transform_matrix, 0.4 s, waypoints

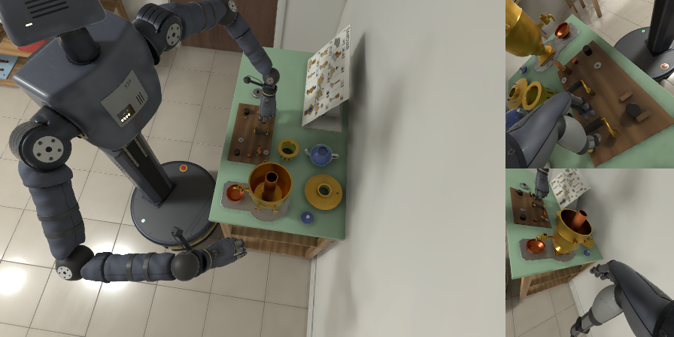R 520 -171 268, 0 0 -100, 46 89 0, 96, tips 15 -12 123, 21 106 124, 4 106 125, -13 107 122, -28 104 102. L 298 489 51, -11 29 -95, -36 88 31, 34, tips 15 -23 125, 24 -72 126, 6 -71 125, -10 -40 66, -22 -39 60. Base. Camera 675 -268 1313, -20 35 -92, 85 52 1
right matrix: -0.889 0.458 0.001 0.520 0.458 0.889 -0.002 -0.171 -0.002 -0.001 -1.000 0.268; gripper: 0.096; thumb: 0.015 -0.012 0.123; index: 0.021 0.106 0.124; middle: 0.004 0.106 0.125; ring: -0.013 0.107 0.122; little: -0.028 0.104 0.102
left matrix: -0.928 -0.356 -0.113 0.298 -0.374 0.883 0.285 0.489 -0.002 0.307 -0.952 0.051; gripper: 0.034; thumb: 0.015 -0.023 0.125; index: 0.024 -0.072 0.126; middle: 0.006 -0.071 0.125; ring: -0.010 -0.040 0.066; little: -0.022 -0.039 0.060
base: 0.000 0.000 0.000

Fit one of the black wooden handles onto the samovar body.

left matrix: -0.928 -0.356 -0.111 0.298 -0.373 0.882 0.287 0.489 -0.004 0.307 -0.952 0.050; gripper: 0.023; thumb: 0.015 -0.029 0.125; index: 0.024 -0.066 0.126; middle: 0.006 -0.066 0.125; little: -0.021 -0.039 0.060
